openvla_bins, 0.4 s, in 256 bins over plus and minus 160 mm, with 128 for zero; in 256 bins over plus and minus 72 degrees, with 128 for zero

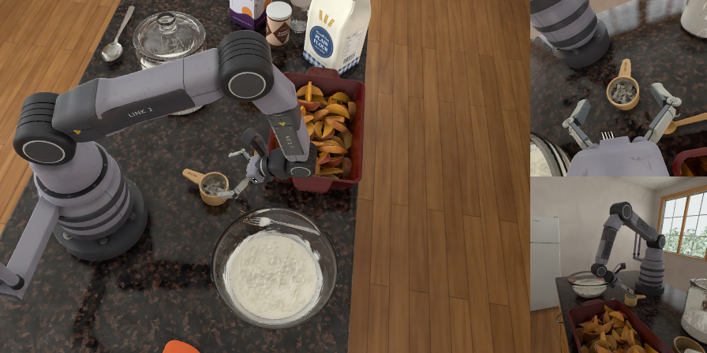R -90 -1 1034, -82 17 54, 18 -83 53, 92. Camera 973, 3 -53 -85

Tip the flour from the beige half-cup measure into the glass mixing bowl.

113 140 156 129 128 127 255
